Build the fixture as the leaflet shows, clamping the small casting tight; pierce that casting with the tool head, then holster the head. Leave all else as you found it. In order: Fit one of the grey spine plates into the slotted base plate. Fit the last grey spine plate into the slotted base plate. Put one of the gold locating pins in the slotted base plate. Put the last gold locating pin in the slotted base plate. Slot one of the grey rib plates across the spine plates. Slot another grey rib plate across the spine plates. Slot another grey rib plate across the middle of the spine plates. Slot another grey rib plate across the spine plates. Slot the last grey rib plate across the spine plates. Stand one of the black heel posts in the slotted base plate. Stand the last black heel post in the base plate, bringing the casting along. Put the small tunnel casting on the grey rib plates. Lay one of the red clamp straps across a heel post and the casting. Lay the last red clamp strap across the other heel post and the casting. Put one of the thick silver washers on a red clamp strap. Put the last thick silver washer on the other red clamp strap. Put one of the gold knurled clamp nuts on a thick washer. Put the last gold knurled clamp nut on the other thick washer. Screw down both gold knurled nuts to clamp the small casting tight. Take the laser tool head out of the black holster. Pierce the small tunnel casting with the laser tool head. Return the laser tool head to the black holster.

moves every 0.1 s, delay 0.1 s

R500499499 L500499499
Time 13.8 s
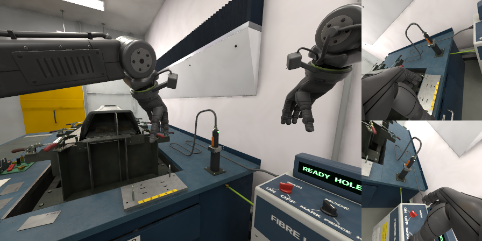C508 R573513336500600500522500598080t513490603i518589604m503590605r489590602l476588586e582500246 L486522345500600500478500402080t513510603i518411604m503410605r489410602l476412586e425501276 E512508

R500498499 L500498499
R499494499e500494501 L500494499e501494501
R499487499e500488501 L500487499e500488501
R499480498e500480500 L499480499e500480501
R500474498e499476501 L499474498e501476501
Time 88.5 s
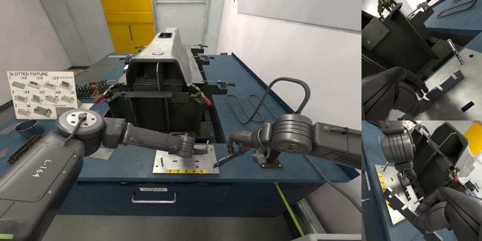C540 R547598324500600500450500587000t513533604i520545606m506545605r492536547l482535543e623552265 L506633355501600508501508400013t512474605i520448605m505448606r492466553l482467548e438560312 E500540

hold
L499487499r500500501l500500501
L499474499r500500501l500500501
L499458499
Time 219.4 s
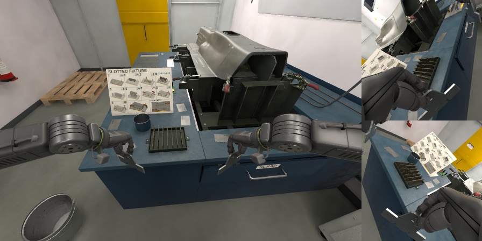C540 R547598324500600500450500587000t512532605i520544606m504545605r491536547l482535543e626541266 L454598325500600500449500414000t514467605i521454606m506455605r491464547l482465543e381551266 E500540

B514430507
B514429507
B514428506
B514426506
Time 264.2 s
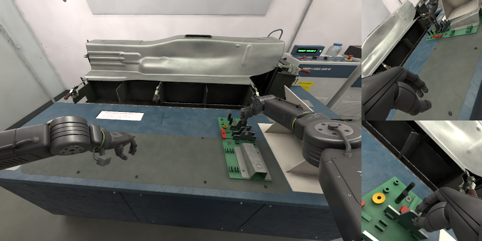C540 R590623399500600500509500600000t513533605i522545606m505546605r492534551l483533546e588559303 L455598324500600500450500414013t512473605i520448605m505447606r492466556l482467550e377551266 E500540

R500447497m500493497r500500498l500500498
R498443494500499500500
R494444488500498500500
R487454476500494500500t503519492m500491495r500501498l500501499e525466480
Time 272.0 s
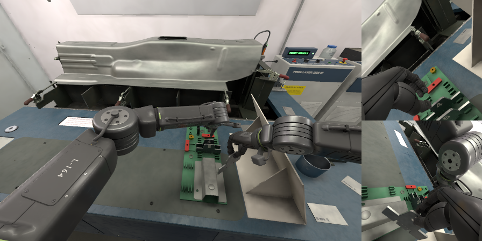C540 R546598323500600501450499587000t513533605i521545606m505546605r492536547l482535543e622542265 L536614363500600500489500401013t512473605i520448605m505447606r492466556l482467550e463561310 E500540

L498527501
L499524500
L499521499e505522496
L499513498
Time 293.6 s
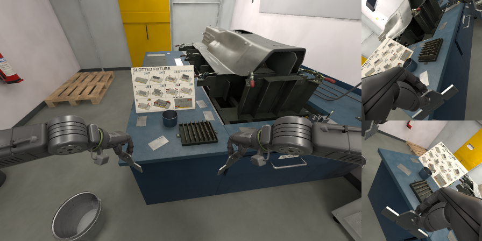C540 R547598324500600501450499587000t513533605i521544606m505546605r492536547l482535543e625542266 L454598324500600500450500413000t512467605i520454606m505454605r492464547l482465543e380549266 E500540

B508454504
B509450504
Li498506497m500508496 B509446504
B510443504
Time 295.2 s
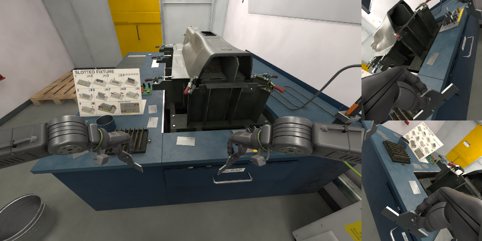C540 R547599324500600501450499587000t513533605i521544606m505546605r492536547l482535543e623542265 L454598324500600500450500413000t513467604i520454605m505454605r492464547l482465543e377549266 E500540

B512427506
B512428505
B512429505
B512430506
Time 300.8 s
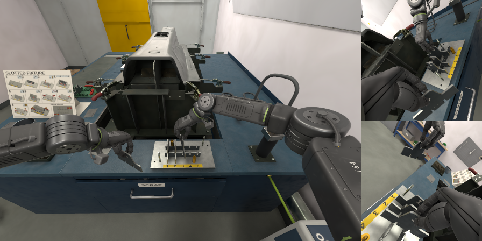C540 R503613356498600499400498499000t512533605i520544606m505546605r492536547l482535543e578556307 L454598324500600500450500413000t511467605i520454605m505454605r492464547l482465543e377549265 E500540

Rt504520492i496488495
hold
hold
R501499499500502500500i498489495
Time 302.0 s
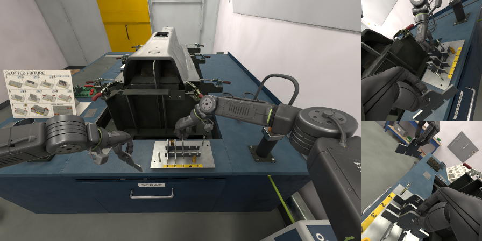C540 R503613356496600499401496510000t512533605i519544606m505546605r492536547l482535543e581555306 L454598324500600500450500413000t511467605i520454605m505454605r492464547l482465543e377549265 E500540

R502499498499506501500
R501499499
hold
hold
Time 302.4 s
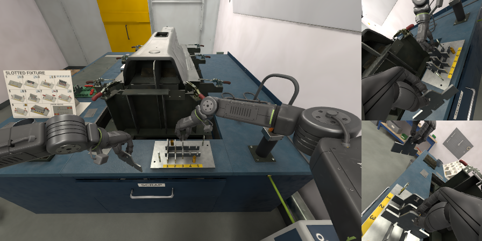C540 R503614356495600498401496515000t512533605i519544606m505546605r492536547l482535543e582555306 L454598324500600500450500413000t511467605i520454605m505454605r492464547l482465543e377549265 E500540

hold
R501498498501498500500
R501498498501497500500
R501498498501497500500
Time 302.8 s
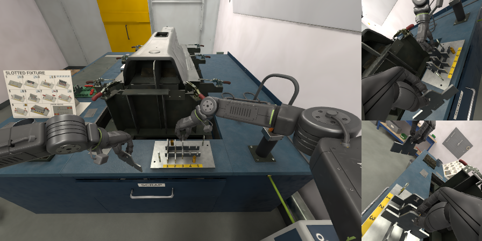C540 R503614356495600498401496515000t512533605i519544606m505546605r492536547l482535543e582555306 L454598324500600500450500413000t511467605i520454605m505454605r492464547l482465543e377549265 E500540

Lt502484493i498508496
hold
hold
R501500499
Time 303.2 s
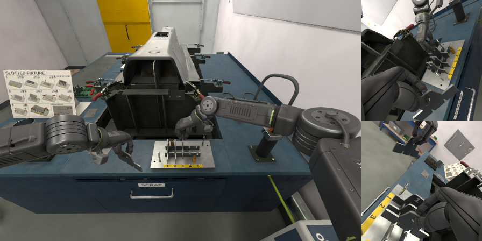C540 R503614356495600499401496512000t512533605i519544606m505546605r492536547l482535543e582555306 L454598324500600500450500413000t512467604i520454605m505454605r492464547l482465543e377549265 E500540

R501502499
R501504499t505520492
R501505499
R501505498
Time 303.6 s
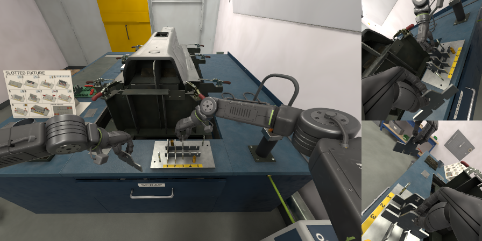C540 R503615356495600499401496512000t512533605i519544606m505546605r492536547l482535543e581556306 L454598324500600500450500413000t512467604i520454605m505454605r492464547l482465543e377549265 E500540

R501505498
R501505499
R501505499
R500505499
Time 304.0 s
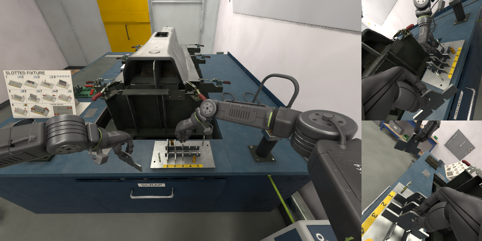C540 R503617356495600499401496512000t512533605i520545606m505546605r492536547l482535543e581558306 L454598324500600500450500413000t512467604i520454605m505454605r492464547l482465543e377549265 E500540

R501505499
R501505499e497502501
R501505499e497502501
R501505498e496503502
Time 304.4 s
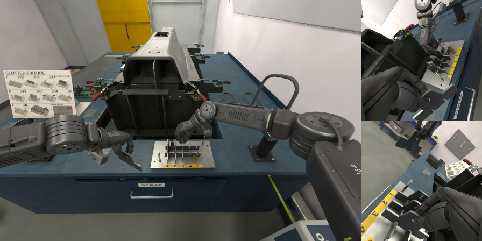C540 R503620356495600499401496512000t512533605i520545606m505546605r492536547l482535543e581559306 L454598324500600500450500413000t512467604i520454605m505454605r492464547l482465543e377549265 E500540

R501506498e496504502
R501505499
R501505499
R501504499
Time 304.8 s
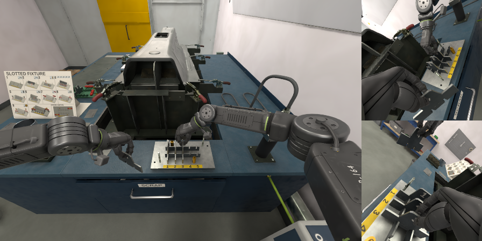C540 R503623356495600499401496512000t512533605i520544606m505546605r492536547l482535543e580561306 L454599324500600500450500413000t512467604i520454605m505454605r492464547l482465543e377549265 E500540

hold
hold
hold
R501499499
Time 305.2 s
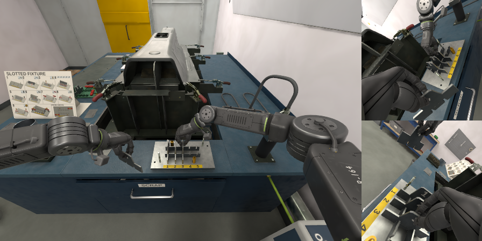C540 R503623356495600499401496512000t512533605i520544606m505546605r492536547l482535543e580561306 L454599324500600500450500413000t512467604i520454605m505454605r492464547l482465543e377549265 E500540

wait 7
Rt505519492i498490495m499492496
Rt502509497i499495498m500496498
Rt500499500i499500500m501500500
Ri499501500m500501500
Rt500499500i500501500m500502500
Rt500498500i500502500m499502500
Rt500497500i500503500m500503500
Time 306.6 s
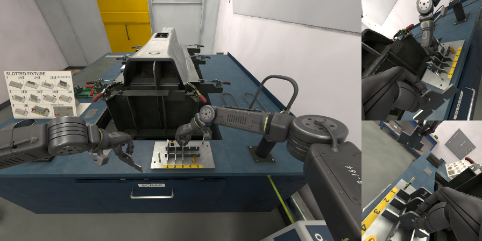C540 R504623356495600499401496512005t512531605i520547606m505549605r492536547l482535543e580561306 L454599324500600500450500413000t512467604i520454605m505454605r492464547l482465543e377549265 E500540

Rt500495500i500506500m500505500r500498502l500499501
Rm500503500r500498505l500498504
Rt501498499i500503499m500501500r500499504l500499503
Rr500500503l501499505
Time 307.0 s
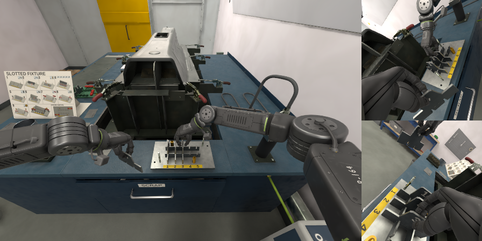C540 R504623356495600499401496512013t512526605i519552606m505553605r492534551l481534546e580561306 L454599324500600500450500413000t512467604i520454605m505454605r492464547l482465543e377549265 E500540

Rr500500502
hold
Ri501500500r500500502
Rl500500501
Rr500500502
hold
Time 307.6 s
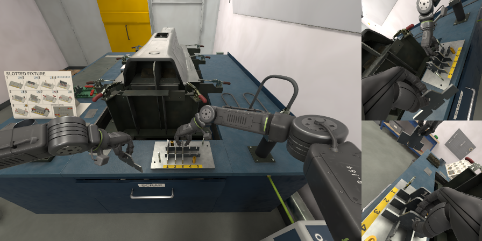C540 R504623356495600499401496512013t513526604i520552605m505552605r492534554l482533550e580561306 L454599324500600500450500413000t512467604i520454605m505454605r492464547l482465543e377549265 E500540

R501496499 L504498500500502500500
R500486499 L515498506500507500500
R502474497500501500500 L527498513500514500500
R511466491500506500500 L537498519501519499500
R521465484500512500500 L542498522501522499500
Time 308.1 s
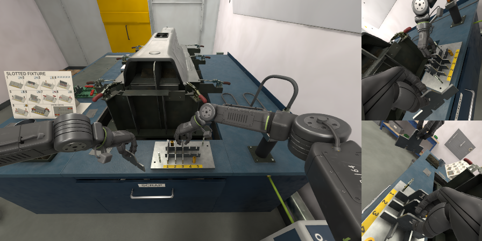C540 R504618356496600499401496513013t513526604i520552605m505552605r492534555l482533550e583557306 L459599327500600500442500419000t512467604i520454605m505454605r492464547l482465543e381548273 E500540

R531471477500517499500e538465480 L545498522501523499500
R536479472499520499500e540465475 L546498522501523499500
R538485470499522499500e538467472 L545498523501523499500
R539488469499523499500e536469469 L545498523501523499500
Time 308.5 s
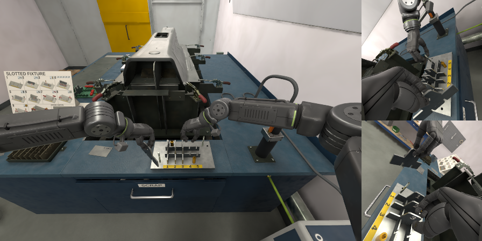C540 R514609349496600500406497533013t513526604i520552605m505552605r492534555l482533550e596545297 L474598335501600500422501437000t512467604i519454605m505454605r492464547l482465543e391546287 E500540

R538489469499523499500e532472468 L544498523501523499500
R538489469499523499500e533479465 L544498523501523498500
R538489469499523499500e535494463 L544498523501523498500t501484494i499507498m500509495
R538489469499523499500e535503461 L544498523502523499500
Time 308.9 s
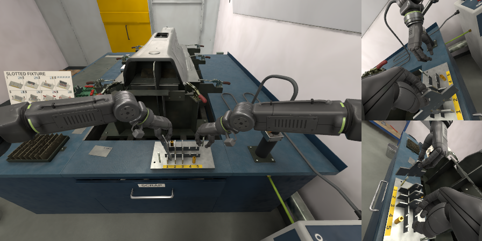C540 R527605338497600500418497557013t513526604i520552605m505552605r492534555l482533550e608537285 L489598343501600500408501461000t512467604i520454605m505454605r492464547l482465543e405548299 E500540

R538489470499524499500 L545498523502523499500
R538489470499524498500 L544499522501523499500
R537489471499523498500 L541505520501522498500
R533490474499520498500 L535514517501519498500e548519516
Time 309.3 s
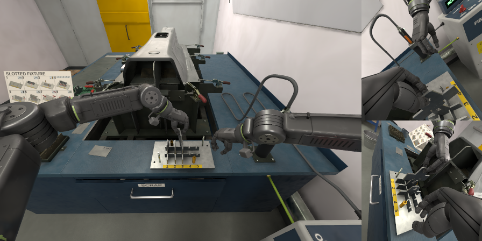C540 R540601328498600500437499578013t513526604i520552605m505552605r492534555l482533550e619540271 L504598351502600500401502487000t512467604i520455605m506454605r492464547l482465543e422553308 E500540

R523493481499514499500 L523526511501512499500e535519510
R513496489500508499500 L511535506501506499500e521521505
L503538502e511522502
L499535500e507520501
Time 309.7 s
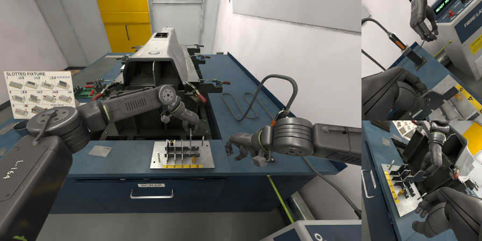C540 R547599323499600500450499587013t513526604i520552605m505552605r492534555l482533550e623543263 L511607355503600500400503501000t512467604i520455605m506454605r492464547l482465543e430560310 E500540

L499523499
L499511498
hold
hold
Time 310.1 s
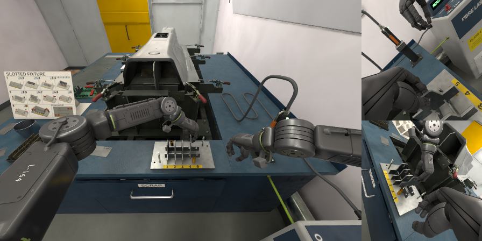C540 R547600322499600500450499587013t513526604i520552605m505552605r492534555l482533550e623543263 L512616355504600500400504502000t512467604i520455605m506454605r492464547l482465543e431564310 E500540

hold
hold
hold
hold
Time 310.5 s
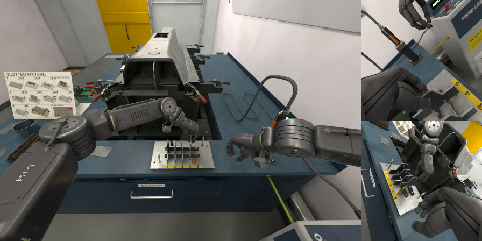C540 R547600322499600500450499587013t513526604i520552605m505552605r492534555l482533550e623543263 L512616355504600500400504502000t512467604i520455605m506454605r492464547l482465543e431564310 E500540

R498499499 L499498499
R497499499
hold
L499498499
hold
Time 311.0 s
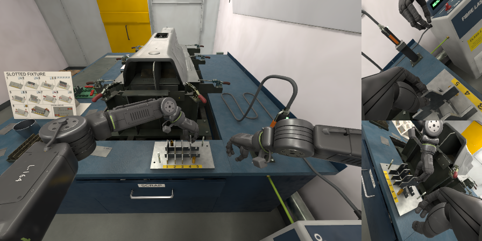C540 R547600323499600500450499587013t513526604i520552605m505552605r492534555l482533550e623542264 L512616355504600500400504502000t512467604i520455605m506454605r492464547l482465543e431564310 E500540

hold
L498499499500499501500
L498500499500497501500t502483494m499510495
L497501499500496501500
L497501499501496500500
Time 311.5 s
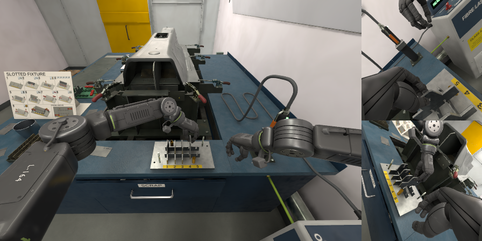C540 R547600323499600500450499587013t513526604i520552605m505552605r492534555l482533550e623542264 L511616356503600500400503500000t512467605i520455605m506454605r492464547l482465543e431563310 E500540

L498500499500497500500
hold
hold
hold
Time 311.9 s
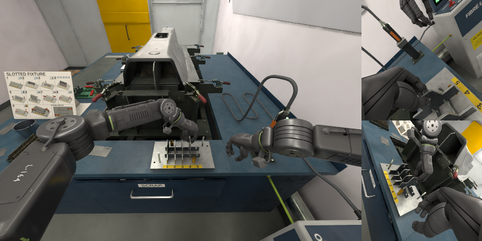C540 R547600323499600500450499587013t513526604i520552605m505552605r492534555l482533550e623542264 L511616356503600500400503496000t512467605i520454605m506454605r492464547l482465543e430563310 E500540

L499499498501500500500
L500501498501500501500
L500503498
L500504499
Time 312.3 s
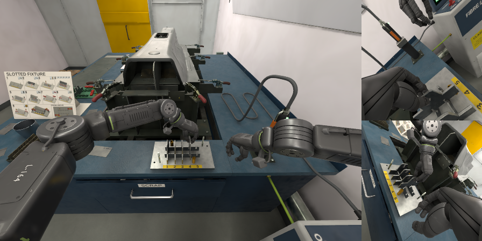C540 R547600323499600500450499587013t513526604i520552605m505552605r492534555l482533550e623542264 L511617355502600501400502496000t512467605i520454605m506454605r492464547l482465543e430563310 E500540

L499505499
L499505499
L499505499
L499505499
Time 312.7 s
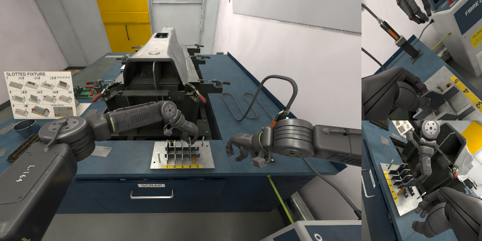C540 R547600323499600500450499587013t513526604i520552605m505552605r492534555l482533550e623542264 L511619356502600501400502496000t512467605i520454605m506454605r492464547l482465543e431565310 E500540

L499505498
L499505498
L499505499t503483493m498510494
L499506499
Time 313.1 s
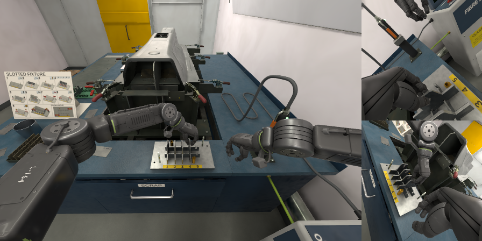C540 R547600323499600500450499587013t513526604i520552605m505552605r492534555l482533550e623542264 L511622355502600501400502496000t512467605i520454605m506454605r492464547l482465543e431566310 E500540

L500506499
L499506499
L499505499m500509495
L499505499
